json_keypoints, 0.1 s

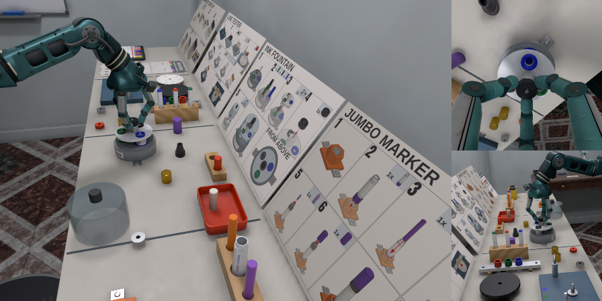R 488 101 940, 0 0 -100, -100 -6 0, 28, tips 0 -22 152, 19 11 153, -20 11 153. Camera 447 -706 1361, 31 78 -55, 94 -34 4
{"arm": {"points": [487.5, 101.5, 1059.9, 511.6, 102.7, 940.0, 463.9, 99.7, 939.9], "thumb": [0.0, -22.4, 152.3], "index": [18.8, 10.9, 152.8], "middle": [-19.5, 11.3, 152.8]}}

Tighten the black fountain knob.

{"arm": {"points": [487.3, 102.5, 1059.9, 503.2, 103.6, 939.9, 471.9, 100.8, 939.8], "thumb": [0.0, -14.4, 149.3], "index": [8.8, 4.9, 147.8], "middle": [-8.5, 5.3, 147.8]}}
